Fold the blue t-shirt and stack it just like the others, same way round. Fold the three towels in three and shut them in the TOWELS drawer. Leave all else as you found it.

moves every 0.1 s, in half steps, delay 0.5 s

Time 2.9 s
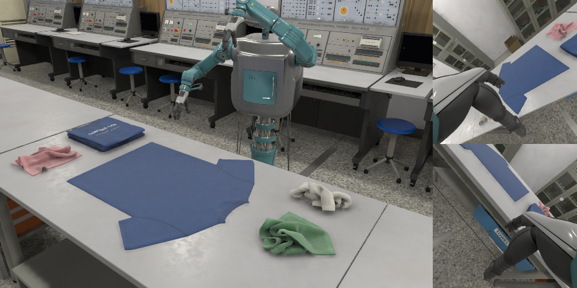C525 R448685754500600500456500410096t515488623i521606624m504606625e471642847 L514576686500600500544500590096t515512623i521394624m504394625e584565688

B552490462
B549490464
B540492470
B527494479
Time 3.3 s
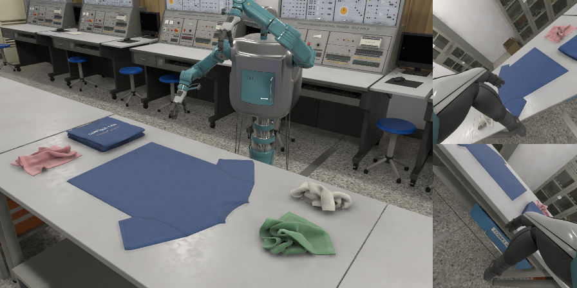C525 R438685752500600500450499413096t515488623i521606624m504606625e468641845 L500576680500600500550500587096t515512623i521394624m504394625e573565679

B511497491
hold
hold
hold
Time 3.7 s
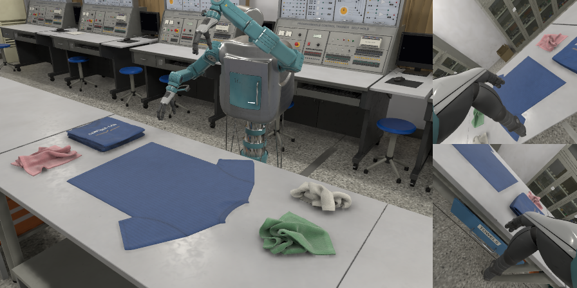C525 R422686750500600500441500419096t515488623i521606624m504606625e461641839 L475577671500600500558499581096t515512623i521394624m504394625e548565663

hold
hold
hold
R500496494t500502501i500498501m500498500 L510508495t500498501i500502501m500502500e514498490
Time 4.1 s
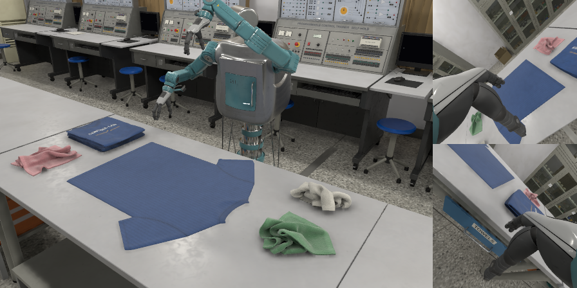C525 R421685751500600500441499419096t515488623i521606624m504606625e460641838 L475576672500600500559500581096t515512623i521394624m504394625e544565661

R497492484t500507501i500493501m500492500 L517518487t500493501i500507501m500508500e528496480
R496490480t500511501i500489501m500488500 L523522483t500489501i500511501m500512500e536494476
R497488478t500512501i500487500m500488500 L525522483t500488500i500513500m500512500e538494477
R499488478t500512500i500489500m500488500 L525524483t500488500i500511500m500512500e540496476
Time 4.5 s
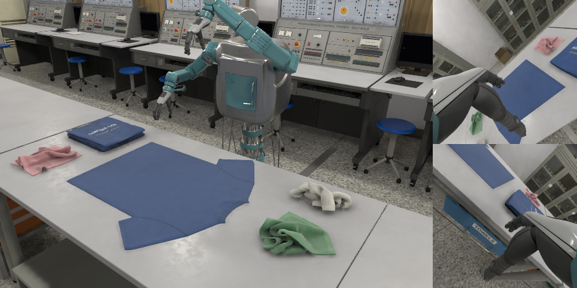C525 R421685751500600500441500419096t515488623i521606624m504606625e460641838 L475576672500600500559500581096t515512623i521394624m504394625e544565661

R498488476t500512500i500489500m500488500 L526526479t500488500i500511500m500512500e542496476
R497488472t500511500i500490500m500488500 L531530477t500493500i500505500m500508500e546498476
R496488469t500505500i500495500m500495500 L534534476t500490500i500506500m500502500e551500475
R495486466t500504500i500496500m500496500 L536538474t500499500i500502500m500502500e557496477
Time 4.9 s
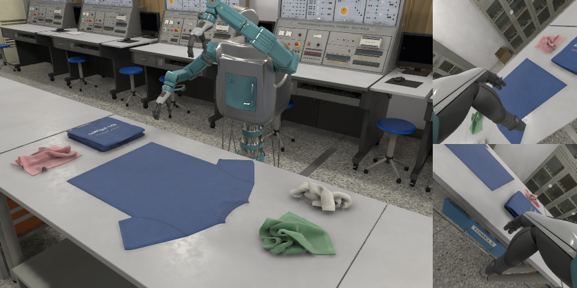C525 R420683747500600500441500419081t515499624i521594626m504595625e456642836 L479580669500600500559500581081t515501624i521406626m504405625e551564657

R496486463t500501500m500499500 L540544471t500497500i500502500e557504475
R497486459t500508499i500494499m500496499 L542548470t501485498i500510499m500507499e554518472
R496486456t500501500i500499500m500499500 L543552466t500499500i500502500m500502500
R494484451500498500500i500501500 L546558465t500495500i500504500m500503500
